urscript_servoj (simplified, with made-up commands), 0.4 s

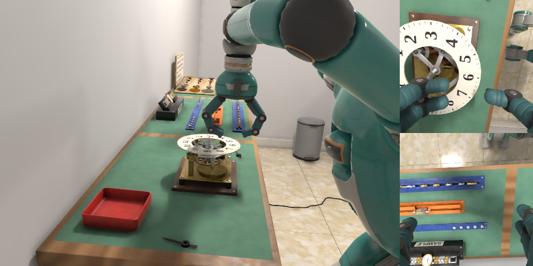R joints 151 98 -89 107 -61 110 134, 416 -338 212, 0 0 -100, 0 100 0, 126, tips 0 -75 146, 12 74 147, -12 74 147. L joints 143 66 -90 116 -63 84 -100, 421 102 105, 0 -1 -100, -100 -3 0, 40, tips 0 30 130, 12 -28 131, -12 -28 131. Torso joints 358. Base. Camera 445 903 355, 6 -95 -30, -100 -8 5
right: servoj([2.6275, 1.7115, -1.5529, 1.8674, -1.0666, 1.9203, 2.3411])
right: rq_move(0)
right: set_thumb([0.000, -0.075, 0.146])
right: set_index([0.012, 0.074, 0.147])
right: set_middle([-0.012, 0.074, 0.147])
left: servoj([2.4934, 1.1508, -1.5675, 2.0309, -1.1027, 1.4714, -1.7470])
left: rq_move(173)
left: set_thumb([0.000, 0.030, 0.130])
left: set_index([0.012, -0.028, 0.131])
left: set_middle([-0.012, -0.028, 0.131])
set_torso([0.358])
set_base([0.000, 0.000, 0.0000])

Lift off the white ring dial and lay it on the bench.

right: servoj([2.6274, 1.7127, -1.5529, 1.8683, -1.0664, 1.9194, 2.3408])
left: servoj([2.4419, 1.1234, -1.5715, 2.0632, -1.1566, 1.4202, -1.7452])
left: set_thumb([0.000, 0.029, 0.130])
set_base([0.000, 0.000, -0.0001])
